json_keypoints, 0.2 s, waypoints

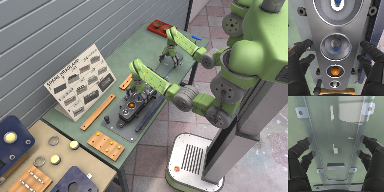R 410 -384 25, 0 0 -100, -97 25 0, 100, tips 18 -58 147, 18 58 147, -18 55 147, -18 -56 147. L 499 24 75, 0 -1 -100, -97 26 0, 103, tips 19 59 147, 18 -59 147, -18 -59 147, -18 59 146. Base. Camera 215 751 1094, 20 -58 -79, -94 -33 0
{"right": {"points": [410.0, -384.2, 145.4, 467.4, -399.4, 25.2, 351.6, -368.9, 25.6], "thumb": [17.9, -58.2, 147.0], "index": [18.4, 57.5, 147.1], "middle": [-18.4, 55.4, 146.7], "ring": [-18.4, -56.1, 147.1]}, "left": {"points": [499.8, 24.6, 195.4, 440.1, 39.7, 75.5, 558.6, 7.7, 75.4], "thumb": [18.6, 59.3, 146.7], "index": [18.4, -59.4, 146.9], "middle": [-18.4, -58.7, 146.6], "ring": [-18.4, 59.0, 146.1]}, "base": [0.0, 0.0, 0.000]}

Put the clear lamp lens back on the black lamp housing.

{"right": {"points": [410.0, -384.3, 145.8, 460.1, -397.5, 25.5, 358.7, -370.8, 26.0], "thumb": [18.0, -20.4, 144.0], "index": [18.4, 2.0, 137.3], "middle": [-18.4, 0.8, 135.7], "ring": [-18.4, -1.2, 137.0]}, "left": {"points": [499.4, 24.9, 210.4, 439.8, 39.9, 90.5, 557.9, 8.0, 90.2], "thumb": [18.6, 58.8, 146.7], "index": [18.4, -59.0, 146.9], "middle": [-18.4, -58.9, 146.5], "ring": [-18.4, 59.2, 146.0]}}
